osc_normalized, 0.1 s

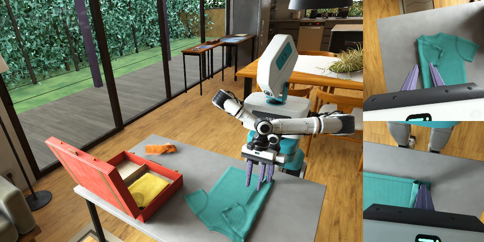R 298 62 799, 0 0 -100, 0 100 0, 0. L 545 55 948, 26 0 -97, -1 -100 0, 36. Base. Camera 1353 290 1672, -73 -52 -45, -55 83 -7

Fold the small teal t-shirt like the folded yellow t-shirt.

[-0.001, -0.013, -0.007, 0.000, 0.000, 0.000, 0.98, 0.000, 0.000, 0.000, 0.000, 0.000, 0.000, 0.44, 0.000, 0.000, 0.000]
